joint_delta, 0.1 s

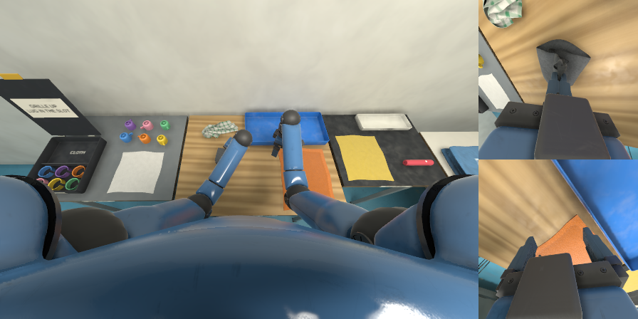R joints 0 18 90 0 -108 -58, 541 -213 887, 0 0 -100, 85 -53 0, 94. L joints -31 16 86 -23 -100 -6, 517 55 868, 21 33 -92, -49 -78 -39, 4. Torso joints 717. Base. Head 0 63. Camera 93 0 1623, 45 0 -89, 0 -100 0

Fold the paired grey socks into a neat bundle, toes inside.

R500499501500500501500 L448499444425531560496 B500500500 E499499
